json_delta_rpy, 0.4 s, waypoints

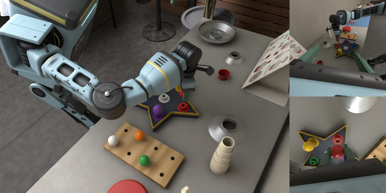R 582 -167 116, -1 0 -100, 30 -95 0, 38. L 541 197 329, 8 -93 -35, -95 4 -32, 110. Base. Camera 603 -795 838, -19 62 -76, 98 20 -8

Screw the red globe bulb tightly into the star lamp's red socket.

{"right": {"position": {"x": 0.0, "y": -0.5, "z": -3.8}, "grip": 0.29}, "left": {"position": {"x": -0.1, "y": 0.2, "z": 0.1}}, "base": {"forward": 0.1, "left": 0.0, "turn_left": 0.0}}
